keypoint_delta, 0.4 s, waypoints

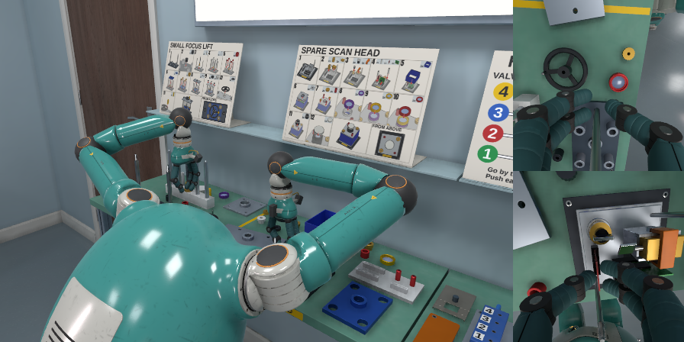R 76 562 943, 4 100 -6, 74 -7 -67, 5, tips 0 -11 146, 12 10 147, -12 11 147. L -239 495 1208, 0 100 -1, -65 0 -76, 14, tips 0 16 146, 12 -15 147, -12 -15 147. Base. Camera 651, 0 34 94, 100 0 0

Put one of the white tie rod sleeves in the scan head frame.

R500482500496501503503500497t500500500i500501500m500501500 L500500500503501503497501496t500500500i500500500m500500500 B500500500
